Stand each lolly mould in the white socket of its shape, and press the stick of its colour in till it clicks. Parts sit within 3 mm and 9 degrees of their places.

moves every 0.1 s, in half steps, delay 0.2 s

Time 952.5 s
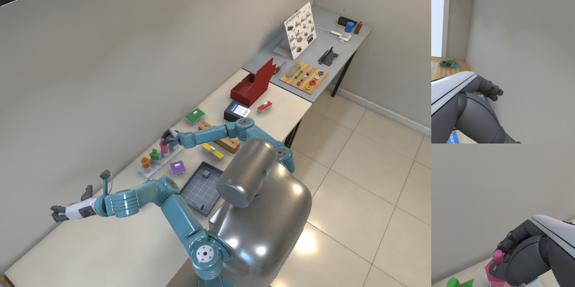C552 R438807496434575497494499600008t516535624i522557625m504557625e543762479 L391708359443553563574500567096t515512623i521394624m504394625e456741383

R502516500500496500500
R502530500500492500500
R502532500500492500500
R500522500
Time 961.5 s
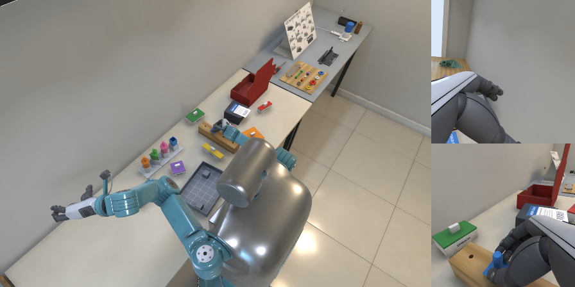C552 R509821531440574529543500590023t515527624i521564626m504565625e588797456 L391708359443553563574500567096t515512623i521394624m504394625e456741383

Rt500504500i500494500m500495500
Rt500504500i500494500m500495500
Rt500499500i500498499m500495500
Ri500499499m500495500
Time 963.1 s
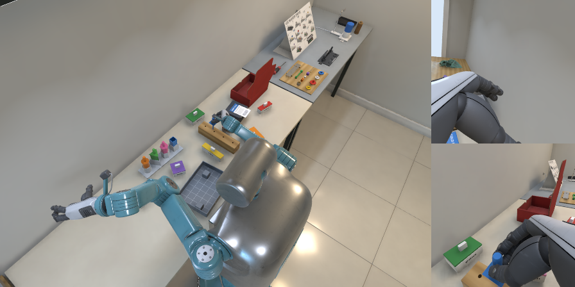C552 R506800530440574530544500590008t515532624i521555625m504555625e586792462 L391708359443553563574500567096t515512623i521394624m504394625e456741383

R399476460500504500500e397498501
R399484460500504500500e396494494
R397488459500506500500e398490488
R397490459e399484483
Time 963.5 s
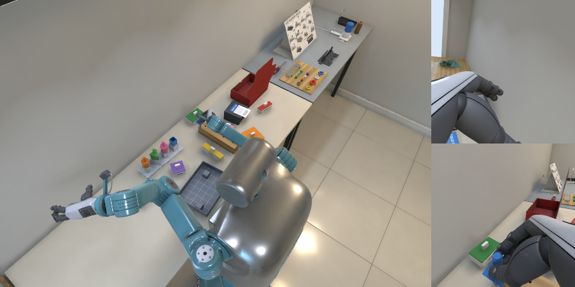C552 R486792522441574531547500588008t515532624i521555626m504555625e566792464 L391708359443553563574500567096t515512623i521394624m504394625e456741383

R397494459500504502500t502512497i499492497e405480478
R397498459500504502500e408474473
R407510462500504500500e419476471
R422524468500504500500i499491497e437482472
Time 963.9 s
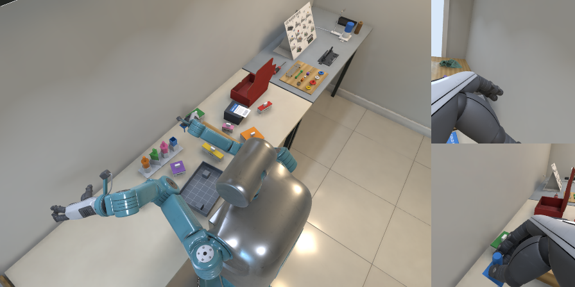C552 R461790513442574534551500586008t515532624i521555626m504555625e540787459 L391708359443553563574500567096t515512623i521394624m504394625e456741383

R450528479t501513496m500497498
R477514492
R496504499i500490496
hold
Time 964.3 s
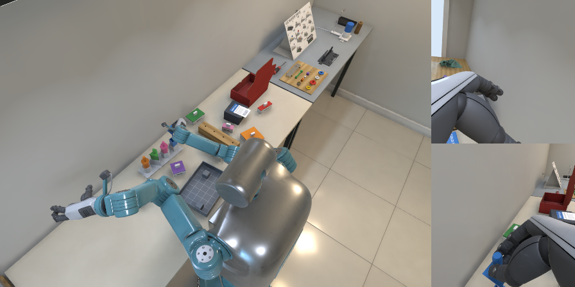C552 R450794508443575535552500585008t515532624i521555626m504555625e531785455 L391708359443553563574500567096t515512623i521394624m504394625e456741383

hold
R501512502498500501500
R503526503497500503500
R503544503
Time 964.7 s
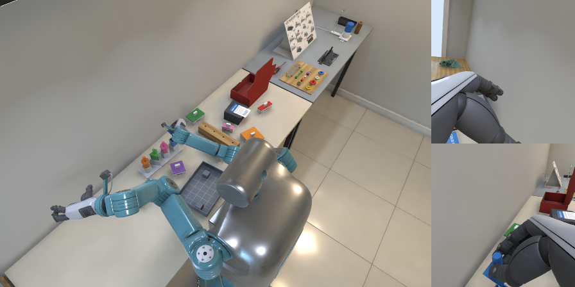C552 R449795508443574534552500585008t515532624i522555626m504556625e531785455 L391708359443553563574500567096t515512623i521394624m504394625e456741383

R500554502
R500554500
R500546500
R500536500
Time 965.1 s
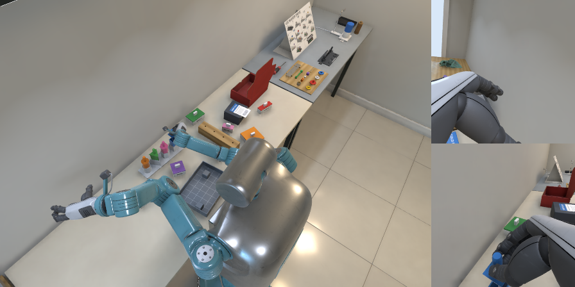C552 R450804509442574534552502585008t515532624i522555626m504556625e533787453 L391708359443553563574500567096t515512623i521394624m504394625e456741383

R500526498
R500518498
R500516500
R498516501498500500500
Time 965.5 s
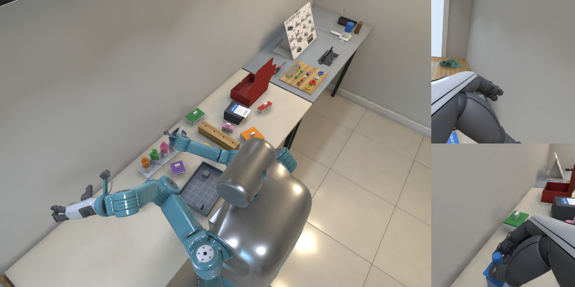C552 R450811508442574534552502585008t515532624i522555626m504556625e534789452 L391708359443553563574500567096t515512623i521394624m504394625e456741383

R498514501
R498518501
R498522501
R498520501
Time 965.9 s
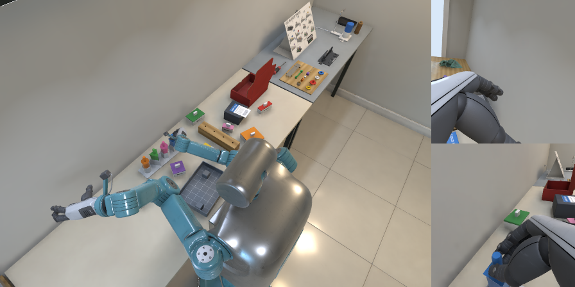C552 R449813509441574533552503585007t516532624i522555625m504555624e533790451 L391708359443553563574500567096t515512623i521394624m504394625e456741383

hold
hold
R502504499
R504488499t501513496i498490496m500498501
R502472499e501492511
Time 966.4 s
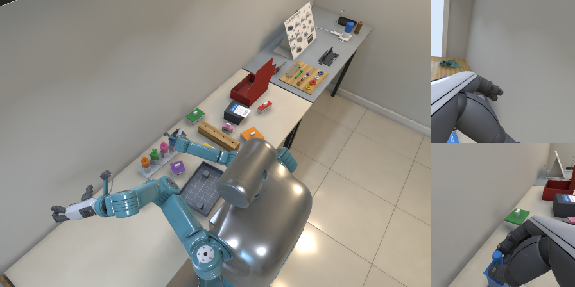C552 R449813509441574534552502585007t516532624i522554625m504555624e533790451 L391708359443553563574500567096t515512623i521394624m504394625e456741383

R500460500
R500470500
hold
hold
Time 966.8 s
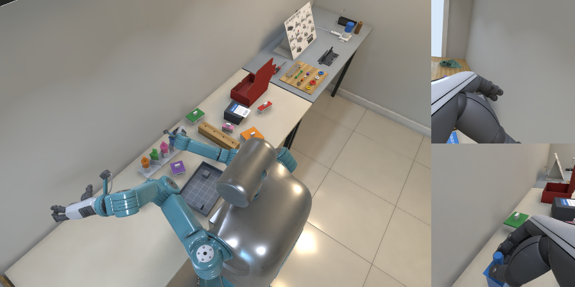C552 R450807508442574533552503585008t515532624i520555625m504555625e533788453 L391708359443553563574500567096t515512623i521394624m504394625e456741383

hold
hold
R502516499500494500500
R502530500500490500500
R502532500
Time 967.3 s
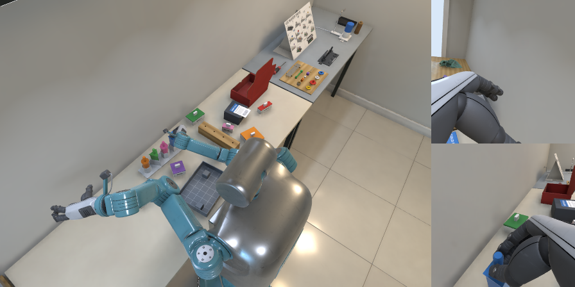C552 R450807508442574533552503585008t515532624i520555625m504555625e533788453 L391708359443553563574500567096t515512623i521394624m504394625e456741383

R502522500
R500512498
hold
R500504500
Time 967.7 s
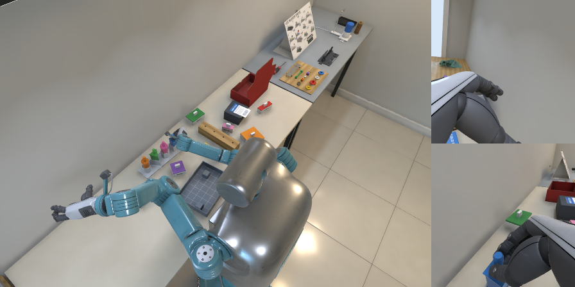C552 R450813508441575530548503588008t515532624i520555625m504555625e536790452 L391708359443553563574500567096t515512623i521394624m504394625e456741383

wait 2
R500504500500500500500t501507498i500495498m500499499
Rt499500500i500499500m500499500
Rt500499500i500501500m500501500
Rt500499500i500502500m500502500
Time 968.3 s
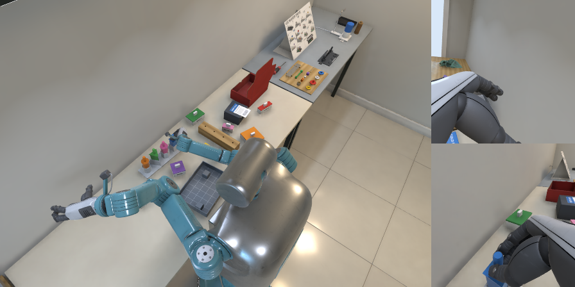C552 R450813508440574531548502588010t515531624i521555626m504555625e536790452 L391708359443553563574500567096t515512623i521394624m504394625e456741383

Rt500499500i500502500m500503501
Rt500498500i500503500m500504501
Rt500492500i500511500m500512501
Rt500491500i500513500m500517501
Rt500495500m500517500
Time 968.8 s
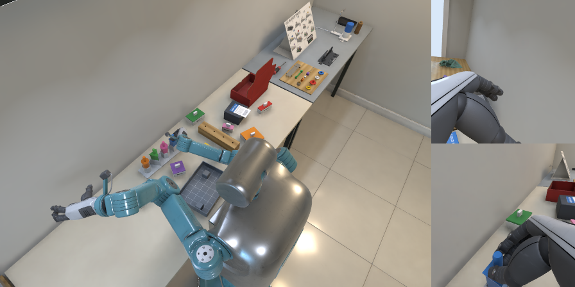C552 R450813508440574531548502588013t515529625i521558626m504556625e536790452 L391708359443553563574500567096t515512623i521394624m504394625e456741383

Rt500499500m500514500
Rt500501500m500507500
R500498500m500498501
Rm500494501
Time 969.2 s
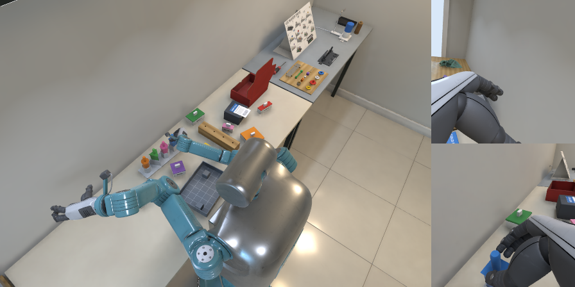C552 R450814508441574531548502588036t515522625i521570626m504576625e536790452 L391708359443553563574500567096t515512623i521394624m504394625e456741383

hold
R507488498m500497500
R519468490e519500515
R531450483e526502519
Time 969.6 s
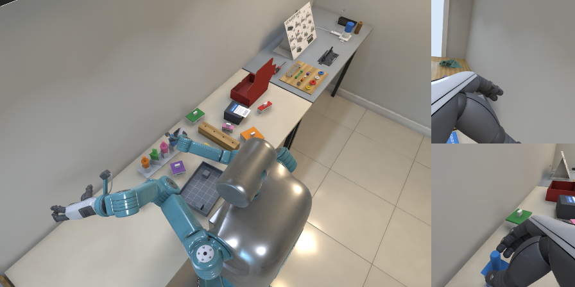C552 R450813508441574531548502588033t515523625i521571626m504572626e536790452 L391708359443553563574500567096t515512623i521394624m504394625e456741383

R540436479e527504515
R544430472e526506513
R548428467
R550428465
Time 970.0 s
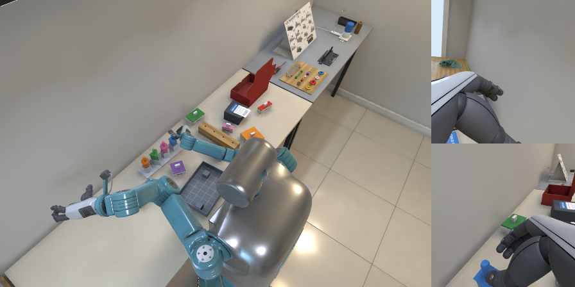C552 R456804505440574531548502588033t515523625i521571626m504571625e541791455 L391708359443553563574500567096t515512623i521394624m504394625e456741383

R551428463
R546434464
R541442467
R531458477
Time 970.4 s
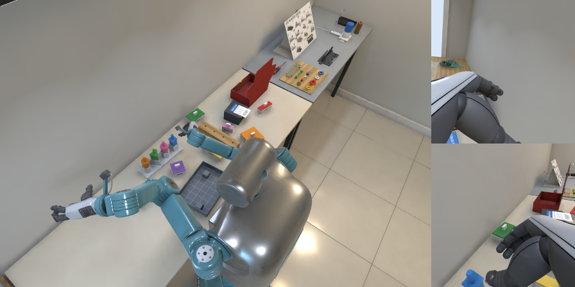C552 R466788498440574531548503588033t515523625i521571626m504571625e545792457 L391708359443553563574500567096t515512623i521394624m504394625e456741383

R515480489
hold
hold
hold
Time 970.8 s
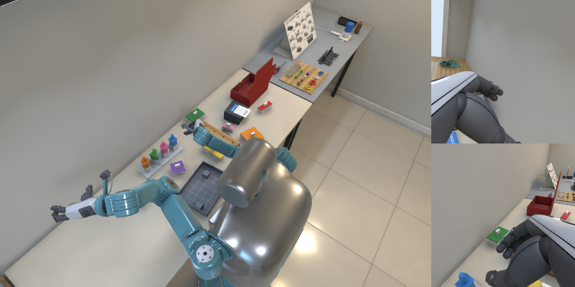C552 R473780493440574531548502588033t515523625i521571626m504571625e545791458 L391708359443553563574500567096t515512623i521394624m504394625e456741383

hold
hold
hold
hold
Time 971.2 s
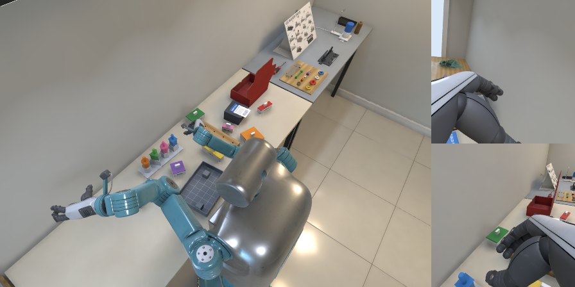C552 R473780493441574531548502588033t515523625i521571626m504571626e545791458 L391708359443553563574500567096t515512623i521394624m504394625e456741383

hold
R500500498
hold
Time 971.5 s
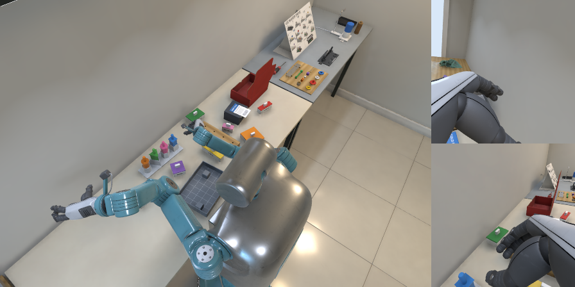C552 R473780493441574531548502588033t515523625i521571626m504571626e545791458 L391708359443553563574500567096t515512623i521394624m504394625e456741383

R500500500
done
